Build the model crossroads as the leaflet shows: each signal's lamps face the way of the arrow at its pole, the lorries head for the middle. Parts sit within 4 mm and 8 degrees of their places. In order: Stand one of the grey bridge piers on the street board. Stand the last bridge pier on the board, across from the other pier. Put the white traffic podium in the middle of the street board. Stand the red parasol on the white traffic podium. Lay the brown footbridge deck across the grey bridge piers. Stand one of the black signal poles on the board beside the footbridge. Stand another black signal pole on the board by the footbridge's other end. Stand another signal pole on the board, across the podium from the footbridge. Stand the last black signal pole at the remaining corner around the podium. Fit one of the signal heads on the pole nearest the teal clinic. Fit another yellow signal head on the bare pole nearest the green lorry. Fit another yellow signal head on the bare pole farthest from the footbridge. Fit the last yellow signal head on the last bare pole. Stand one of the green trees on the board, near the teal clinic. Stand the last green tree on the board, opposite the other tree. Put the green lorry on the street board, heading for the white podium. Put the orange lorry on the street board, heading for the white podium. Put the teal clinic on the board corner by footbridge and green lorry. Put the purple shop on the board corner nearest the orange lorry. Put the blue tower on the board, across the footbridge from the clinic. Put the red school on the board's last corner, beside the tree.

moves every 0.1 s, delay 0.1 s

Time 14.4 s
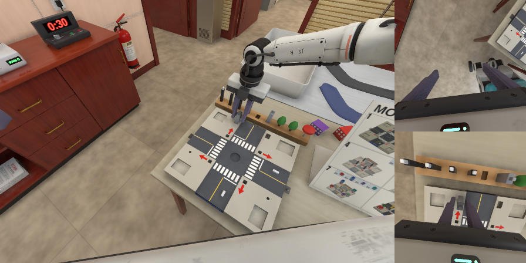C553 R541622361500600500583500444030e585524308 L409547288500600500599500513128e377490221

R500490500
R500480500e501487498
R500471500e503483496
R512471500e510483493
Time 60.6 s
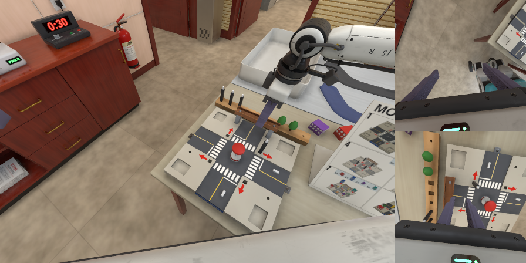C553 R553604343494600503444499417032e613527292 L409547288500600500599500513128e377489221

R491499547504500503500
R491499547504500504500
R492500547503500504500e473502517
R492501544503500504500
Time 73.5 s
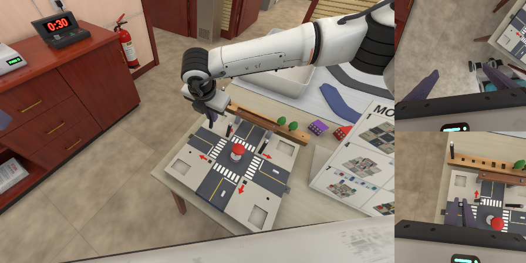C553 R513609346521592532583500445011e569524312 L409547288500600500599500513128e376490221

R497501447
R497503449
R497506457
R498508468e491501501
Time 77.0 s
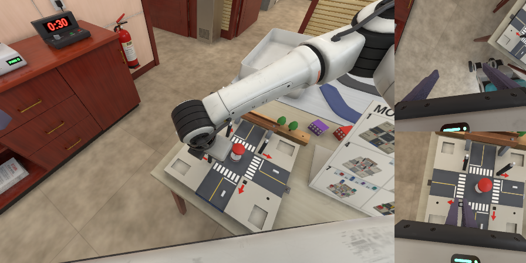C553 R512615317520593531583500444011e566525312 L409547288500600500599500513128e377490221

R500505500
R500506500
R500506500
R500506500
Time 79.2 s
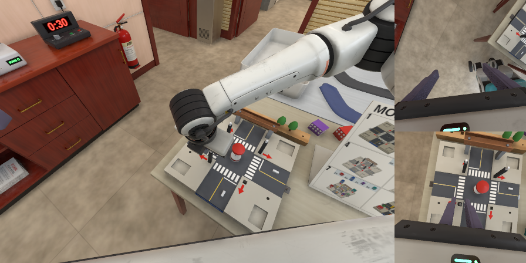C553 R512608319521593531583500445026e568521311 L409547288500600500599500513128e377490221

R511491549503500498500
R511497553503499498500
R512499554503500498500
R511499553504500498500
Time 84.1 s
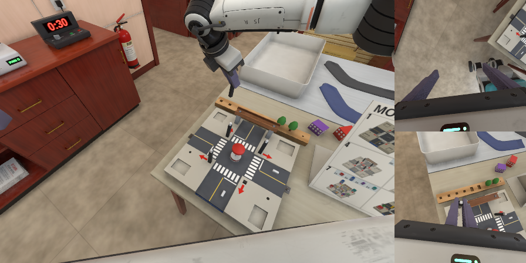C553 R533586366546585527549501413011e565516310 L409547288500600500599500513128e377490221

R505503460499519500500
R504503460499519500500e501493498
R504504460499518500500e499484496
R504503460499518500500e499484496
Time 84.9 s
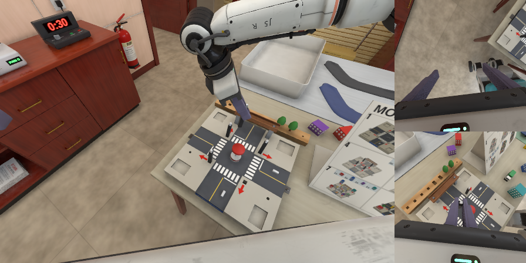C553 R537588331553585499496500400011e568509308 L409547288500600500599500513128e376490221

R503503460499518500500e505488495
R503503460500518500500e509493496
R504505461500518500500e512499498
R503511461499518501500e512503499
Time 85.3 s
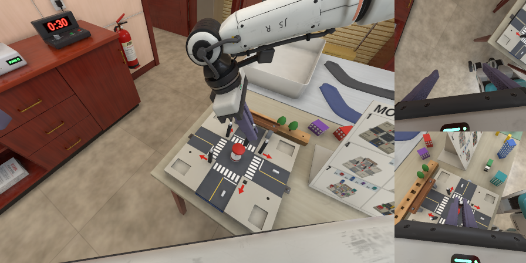C553 R539590313551585485470501405011e572506307 L409547288500600500599500513128e377490221

R503519462499518501500
R502530469499515500500e510518504
R501538477499510500500e505526507
R501537487500506500500
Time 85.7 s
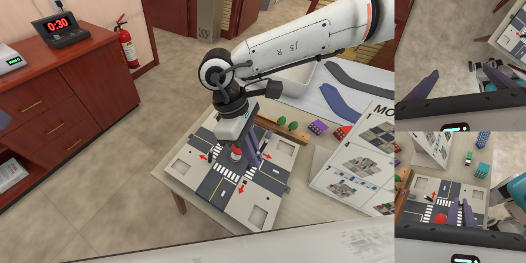C553 R540600299545585472448500415011e577510307 L409547288500600500599500513128e376490221

R501530494
R500521498500501501500
R500513500
R499506501
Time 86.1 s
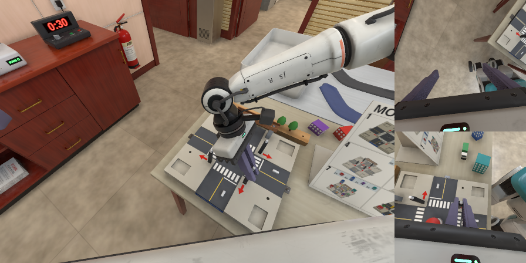C553 R540612296544585470444500417011e576518310 L409547288500600500599500513128e377490221

hold
R500500500
hold
hold
R501499500500500499500
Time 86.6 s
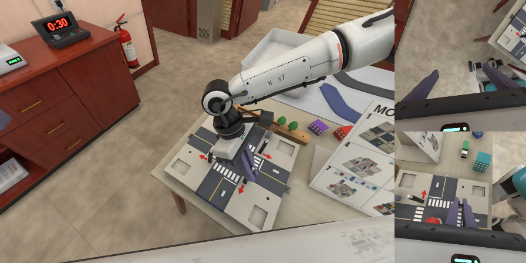C553 R540613296544585470444500417011e576519310 L409547288500600500599500513128e376490221

R502500500
R501501500
R500503500
R500504500
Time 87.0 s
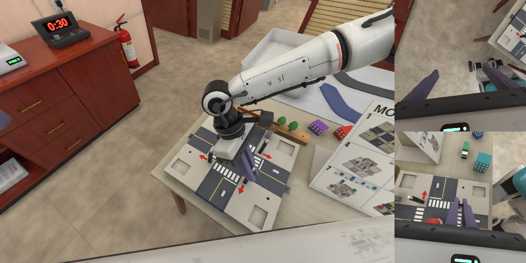C553 R540613296544585470444500417011e576519310 L409547288500600500599500513128e376490221

R500505500
R500506500
R500506500
R500505500
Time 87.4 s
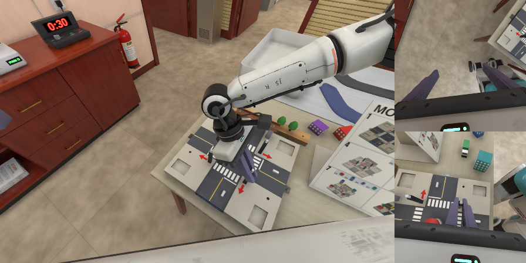C553 R540616296544585470444500417011e575521310 L409547288500600500599500513128e377490221

R500505500
R500505500
R500505500
R500505500
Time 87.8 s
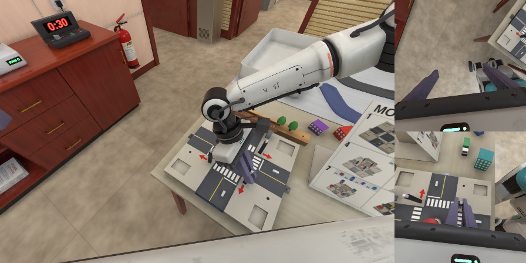C553 R541618296544585470444500417011e575522310 L409547288500600500599500513128e377490221

R500505500
R500503500
hold
hold
R500501500500500500515
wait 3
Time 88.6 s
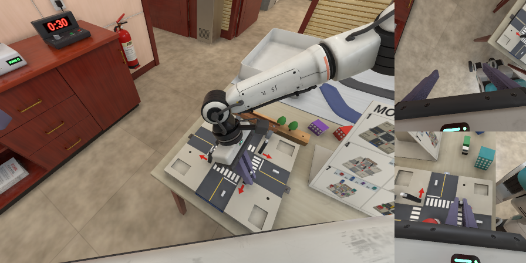C553 R540619296545585470444500417011e574523311 L409547288500600500599500513128e377490221

hold
hold
R500496500
R500489500
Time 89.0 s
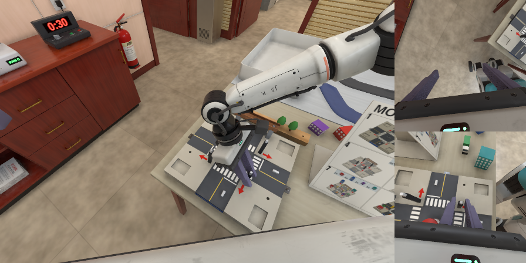C553 R540620296544585470444500417026e574523311 L409547288500600500599500513128e376490221

R500480500
R500472500
R506469494500503500500
R516472483500508500500e525480489
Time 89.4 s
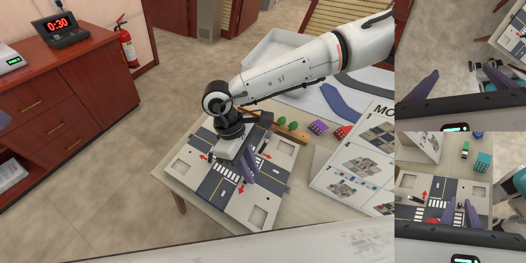C553 R541611296544585471444500417026e577519310 L409547288500600500599500513128e376490221

R526480473499513499500
R532491467499517499500
R535498465499519500500
R535500464499520500500e557509468
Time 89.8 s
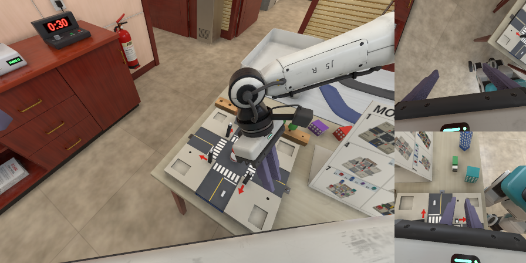C553 R551603285538585463430500429026e592513303 L409547288500600500599500513128e376490221

R537501465500521499516e561520459
R539501468500521499500e563529447
R541501473499521500500
R544501477499521499500
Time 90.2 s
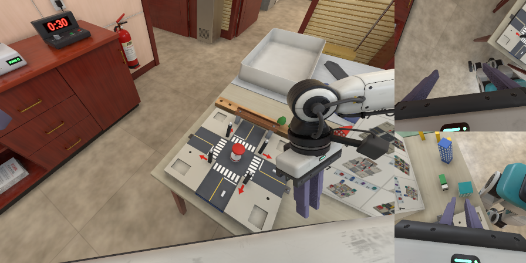C553 R567603270524585453411500454030e620521284 L409547288500600500599500513128e376490221

R544501478499520499500
R543502477500518499500
R542502473500516499500e512528415
R541501468499515499500e501510419
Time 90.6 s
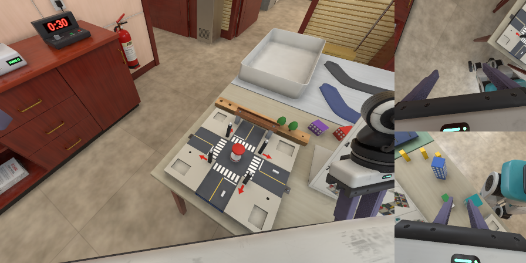C553 R586604260507585448401499484042e637536246 L409547288500600500599500513128e376490221

R538500463499515498500e492496424
R532500461499515498500e486485430
R528500458499515499500e479472436 Le500498500
R525501455499516499500e474462443
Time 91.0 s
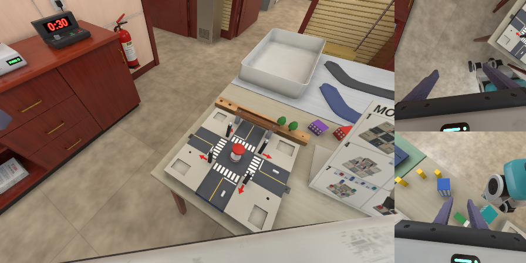C553 R602604244494585447400499509042e634536211 L409547288500600500599500513128e376490221

R524501455499517499500e470456453
R524501457500518499500e468453464
R527504460500518499500e472456478
R529511464500518499500e482468491
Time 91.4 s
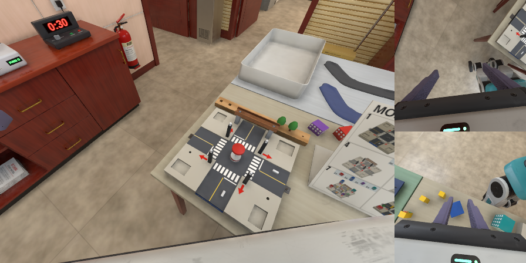C553 R612604224480584450407499536042e621517189 L409547288500600500599500513128e377490221

R526519471500515499500e494479503
R519526481500510499500e506487514
R511527490500505499500e512493520
R505521496500502499500e512496520
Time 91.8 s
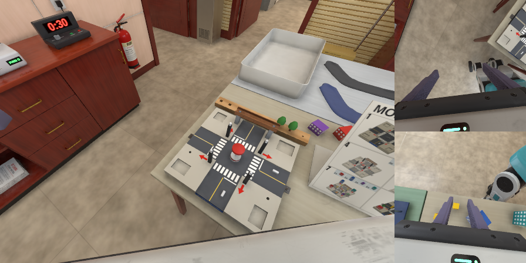C553 R623612211470585456417499556042e618507190 L409547288500600500599500513128e377490221

R501512499e507496513
R500505500
hold
hold
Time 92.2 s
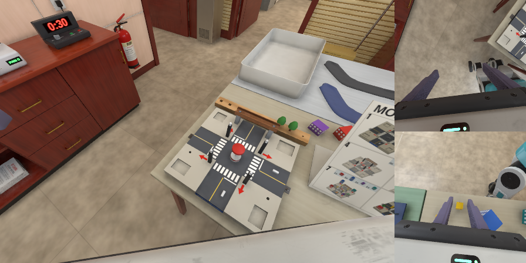C553 R625619210469585457418500558042e622505195 L409547288500600500599500513128e377489221

hold
R500507500
R499514500
R499520500
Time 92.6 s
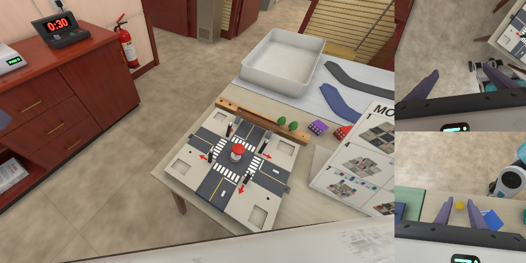C553 R624621210470585457418500558042e622506196 L409547288500600500599500513128e377489221

R500522500
R500518500
R500512500500500500460
R501506500500500500460
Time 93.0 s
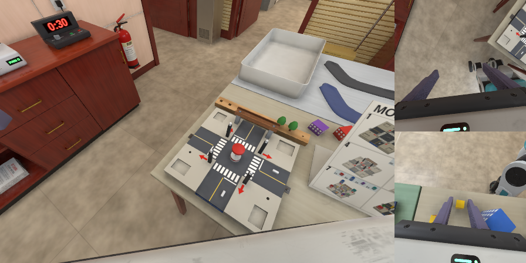C553 R624629210469585456418500558042e626511200 L409547288500600500599500513128e376489221

R500502500500500500460
hold
hold
R500500500500500500475
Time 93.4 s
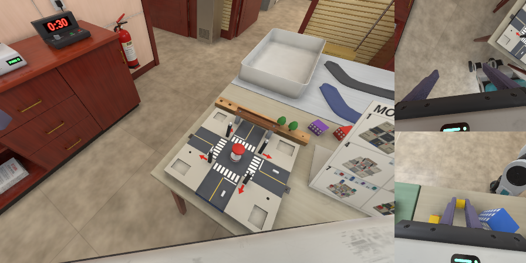C553 R624630210469585456418500558022e627512200 L409547288500600500599500513128e377489221

hold
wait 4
R500493501e496498494
R500485501
R499476500
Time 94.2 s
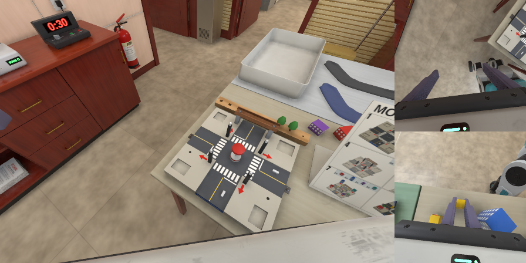C553 R624628210469585457418500557021e626511199 L408547288500600500599500513128e376489221

R498467501
R495459505e482478486
R490454509e481478488
R483456515e483479493
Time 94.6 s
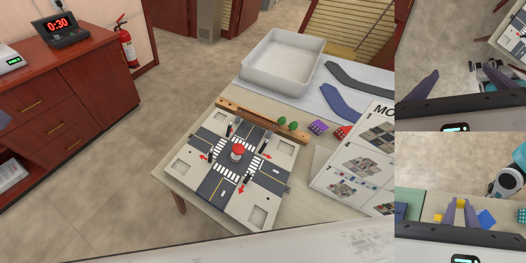C553 R623612212470585457418500557021e620503194 L409547288500600500599500513128e377489221

R477463522e489484498
R470476529e499492505
R465489534e510500513
R463496537500500501500e517506519
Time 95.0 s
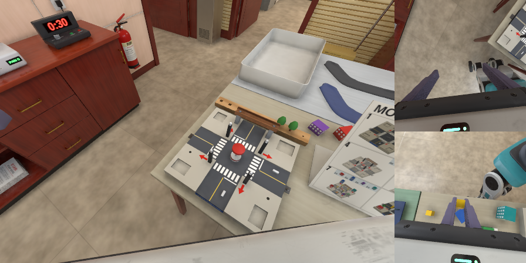C553 R612598223470585456418501557021e615496194 L409547288500600500599500513128e377489221

R463499539e521510524
R464500540e524515529
R465500540e525519533
R465500540e525522538
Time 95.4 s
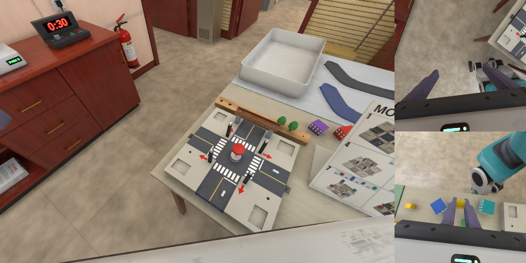C553 R596598240471585456418501557021e624500204 L409547288500600500599500513128e377489221

R464500539e523526542
R462500538501500501500e520530546
R461500536e516535549
R460500534e512540550
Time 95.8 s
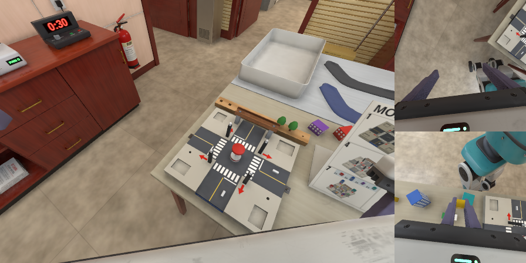C553 R580598256471585456417501556021e634511223 L409547288500600500599500513128e377489221

R459500534
R460500534
R461500535500500500500
R462500536
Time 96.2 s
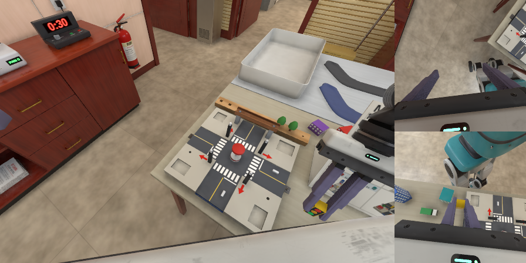C553 R562597271470585456417500556021e637531247 L409547288500600500599500513128e377489221

R462500536
R463501536
R465502534
R471504528501499500500
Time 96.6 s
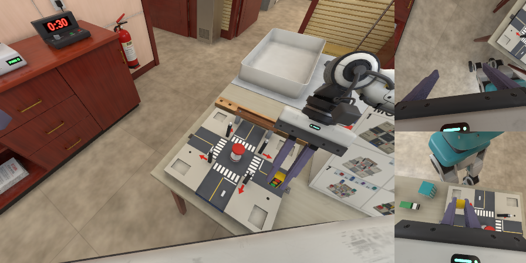C553 R545598287471585456417501556021e627549271 L409547288500600500599500513128e377489221

R478506521
R487508513
R495509505
R499506501
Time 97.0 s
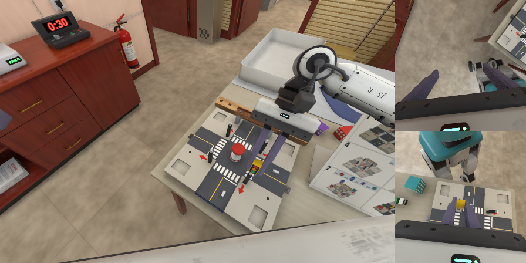C553 R537600295471585456417501555021e617556283 L409547288500600500599500513128e377489221

hold
hold
hold
R501501500500500501500
R501502499500500502500
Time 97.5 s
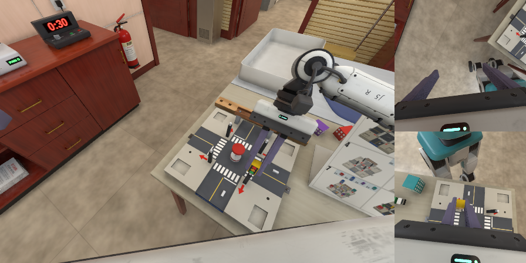C553 R537601296471585456417500556021e617556283 L409547288500600500599500513128e377489221

R500503499
R500504500
R500505500
R500506500
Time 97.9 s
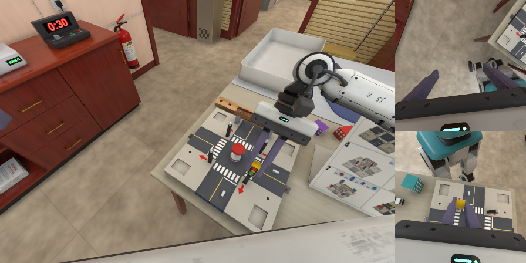C553 R537603295470585456417499556021e618557281 L409547288500600500599500513128e377489221

R500506500
R500505500
R500505500
R500505500
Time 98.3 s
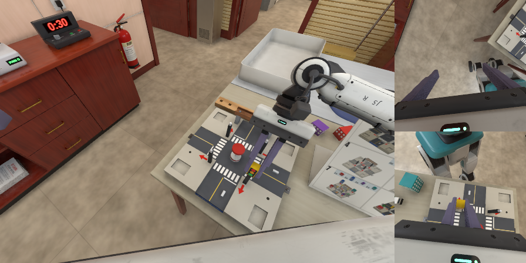C553 R537605295470585456417499556021e618557281 L409547288500600500599500513128e377489221

R500504500
hold
hold
R500500500
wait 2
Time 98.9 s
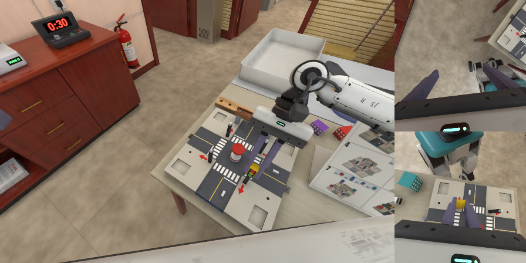C553 R537606295470584456417499556021e618558281 L409547288500600500599500513128e377489221

hold
R500500500500500500515
hold
hold
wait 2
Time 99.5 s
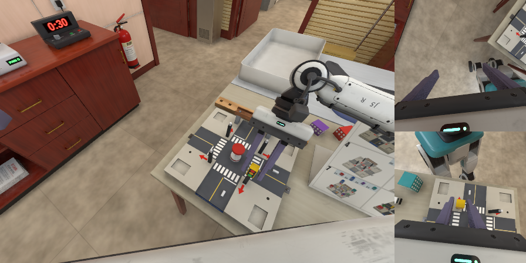C553 R537606295470585456417499556036e618558281 L409547288500600500599500513128e377489221

hold
R500498500
R500492500499500499500
R501483500
R501473499
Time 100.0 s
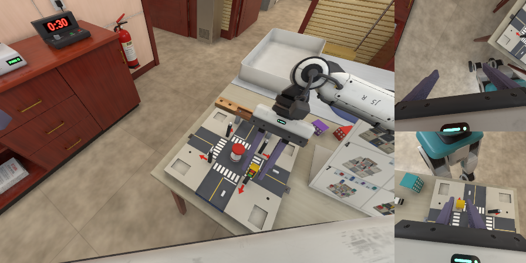C553 R537604295470584455417500556036e618557281 L409547288500600500599500513128e377489221

R507469494
R522474483501500500500
R535484473501500499500
R541496467501501499500
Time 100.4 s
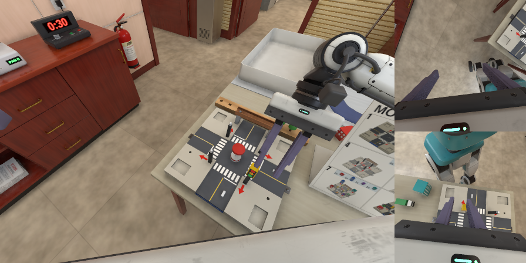C553 R544592290471585457417500556036e622552279 L409547288500600500599500513128e377489221

R542503466501501499500
R542505466501501499500
R542506467501501499506
R543507467501500498500
